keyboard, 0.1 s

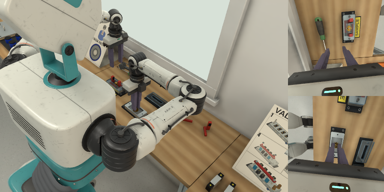R 5 805 828, 0 100 0, 73 0 68, 12. L -111 750 1110, 0 100 0, -67 0 -74, 52. Base. Camera 844, 4 66 75, 100 -6 0

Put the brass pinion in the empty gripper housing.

R> z14
